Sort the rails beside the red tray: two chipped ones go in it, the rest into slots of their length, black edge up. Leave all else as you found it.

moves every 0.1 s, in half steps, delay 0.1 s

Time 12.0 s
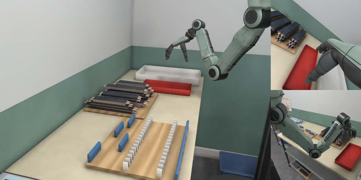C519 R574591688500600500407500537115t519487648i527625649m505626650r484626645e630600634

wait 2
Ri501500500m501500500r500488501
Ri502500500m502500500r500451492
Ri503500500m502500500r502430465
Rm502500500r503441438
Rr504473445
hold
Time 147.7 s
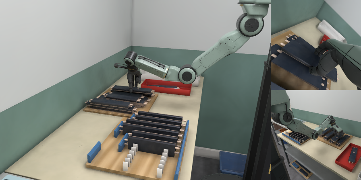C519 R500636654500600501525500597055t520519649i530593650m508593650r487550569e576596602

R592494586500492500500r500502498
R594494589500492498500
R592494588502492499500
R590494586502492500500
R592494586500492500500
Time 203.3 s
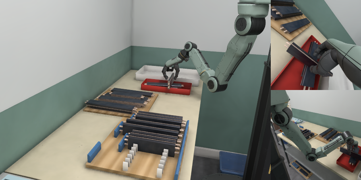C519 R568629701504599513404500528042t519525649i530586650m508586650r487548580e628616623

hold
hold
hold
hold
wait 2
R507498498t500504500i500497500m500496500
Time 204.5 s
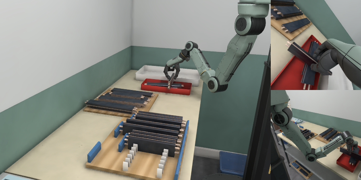C519 R569629701504599514404500528026t519533649i531578650m508578650r487548580e628616623

Rt500503500i500496500m500496500
Rt501509497i499496498m500496498r500500499
Rt502518494i499491497m499492496r500500496
Rt502521492i498490496m499491495
Rt502518494r500500496
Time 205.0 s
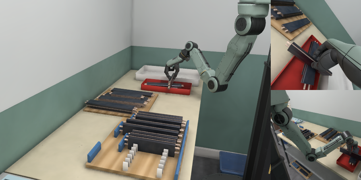C519 R569629701504599513404501528011t520541649i531571650m508571650r487549578e628616623

Rt502519494i498489497m500490496r500500497
R500492500r500500497
R500488498r500501497
R497486489502498500500
R494484474500496500500t502517494i499491496m499492496r500501497
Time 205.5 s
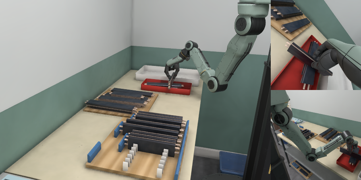C519 R569628701504599513404501528011t520541648i531570650m509571650r487549573e628616624

R490486450500494500500t501515495i499492497m499492497r500501497
R483488426500492500500t501514495m499493497r500501497
R478492404500488500500r500501498
R474494389500484500500r500501498
R472494380498482500500t502516495m499492496
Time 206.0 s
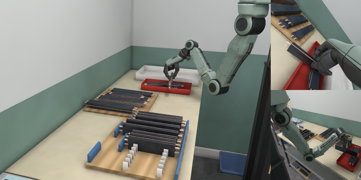C519 R566625687503599514403500522011t519541648i531570650m508571650r487550569e628619615

R472494378498480500500
R472494380498478501500t502518495i498491497m500491496
R472496380498478501500
R470494377498476500500t502518494
R470494377498474500500t502517494
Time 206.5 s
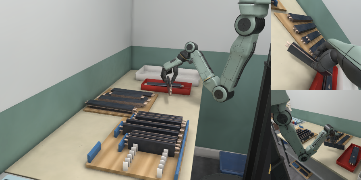C519 R557623651500599515400500502011t520541649i531571650m509571650r487551567e631623600

R472494380498472500500
R472494380498470501500t501515495i499491497m499492497
R472492378496470501500i499492497
R472492378496468499500
R470492377498466500500
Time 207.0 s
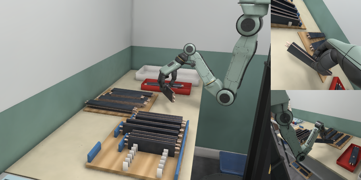C519 R550622621497599515402500478011t520541648i531570650m509571650r487551567e633624592

R470492379498464501500
R472490380498462501500
R472490380498462501500
R470492377498460501500
R470494377496458499500
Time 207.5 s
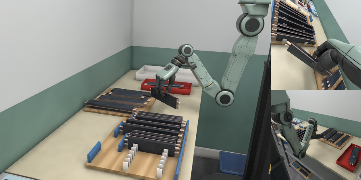C519 R541619584492599513417501445011t520541648i531570650m509571650r487551567e627624588

R470494379496458499500
R470496379498456501500
R472496380498454501500
R473496384498454500500
R476498397496460499500
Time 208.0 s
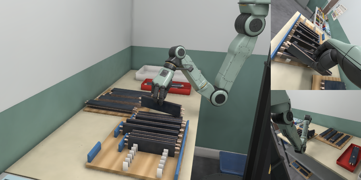C519 R533618550488599509446501416011t520541648i531570650m509571650r487551567e613620581

R479498417496466501500
R485498443498476501500
R490498465498486501500
R494498484498494501500
hold
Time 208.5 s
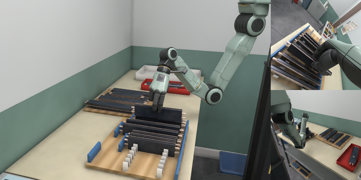C519 R529618531487599505470501405011t520541648i531570650m509571650r487551567e604616574

hold
hold
R500524500496498499500
R500548500
R500546500
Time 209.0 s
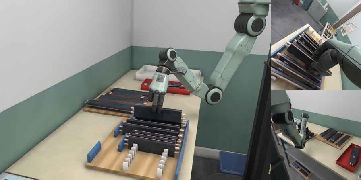C519 R528620529486599503472499404011t520541648i531570650m509571650r487551567e605616575

R500530500498500501500
R500522500
R500518502
R500512500
R500508500
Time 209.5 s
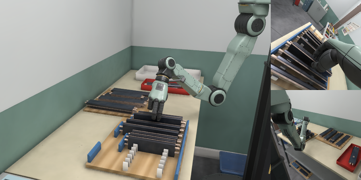C519 R528629529486599502472498404011t520541648i531571650m509571650r487551567e610618576

hold
hold
hold
R500500500t501508498i499496499m499496498
R500502500t500501500i500499500m500499500
Rt500499500i500501500m500501500
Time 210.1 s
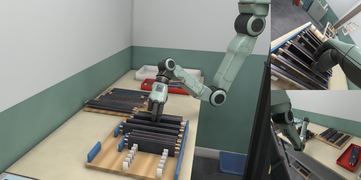C519 R528631529486599502472498404012t520541648i531571650m508571650r487551567e610619576

hold
R500496502t500499500i500501500m500501500
R500490502t500498500i500501500
R497486505t500494500i500505499m500505499r500500501
R493486513t500491500i500508499m500509499r500498506
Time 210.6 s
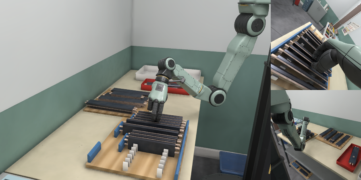C519 R528629529486599502472498404015t519539648i531573650m508573651r487551567e610618576

R481490528t500489500i500511500m500511499
R468494546t500489500i500511500m500511500r500499506
R457496568t500489500i500511500m500510500r500499507
R448498586t500489500i500511500m500510500
R443502597t500489500i500511500m500511500r500499504
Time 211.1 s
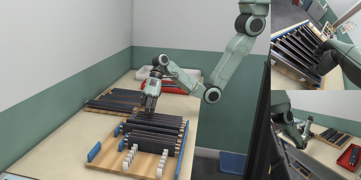C519 R520627542486599501473498404048t519523648i531589649m509589650r487549577e604616579

R442502601t500488500i500511500m500511500
R444502604i500509500m500509500r500500501
R448504605501500502500
R451508608
R453508610
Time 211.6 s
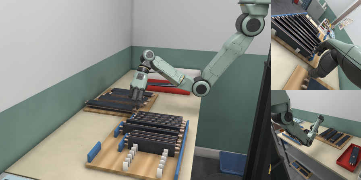C519 R504628571486599501473497404075t519509648i531603650m509603650r487548580e593611591

R457510611
R460512612
R467512611
R470512614501500502500
R474512615
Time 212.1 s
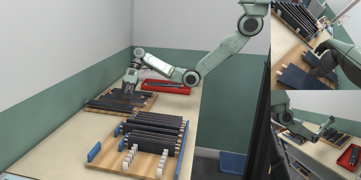C519 R493632603486599501473497404075t519509648i531603650m509603650r487548580e583602605

R478512614
R483512613
R486510610
R491508595
R496506577
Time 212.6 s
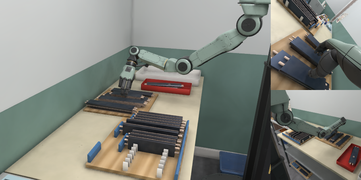C519 R488635631485599501473497404075t519509648i531603650m509603650r487548580e576588622

R500504551
R499502531
R499500512501500502500
hold
R500500500
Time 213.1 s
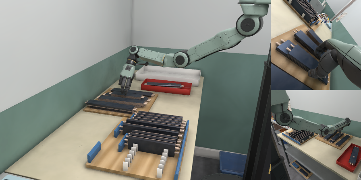C519 R488636644484599501473497404075t519509648i531603650m509603650r487548580e573579630

hold
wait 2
R502518500500502500500t500505500i499495500m500497500
R504534501t500507500i499494500m500495500
R504532501500502500500i500494500
R502522500t500505500i500495500m500495500
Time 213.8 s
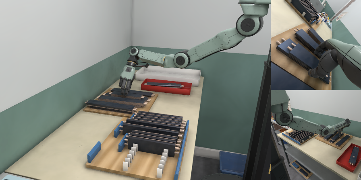C519 R488640645484599501472497404068t519513648i531599650m509601650r487548580e574580630

R500512500t500504500i500495500m500495500
R500504500t500504500i500495500m500495500
Rt500503500i500501500m500495500
Rt500502500i500499500m500499500
Rt501509499i500496500m499497499r500500498
Rt501516498i499492499m499493498r500500496
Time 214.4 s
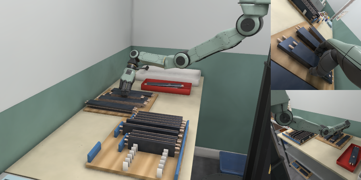C519 R488643645484599502472497404058t519518649i531595650m509594650r487548580e574581630

Rt501517497i499492499m500492498
Rt501518497i499490499m500490498r500500496
Rr500500497
Rr500500497
R500494500r500501497
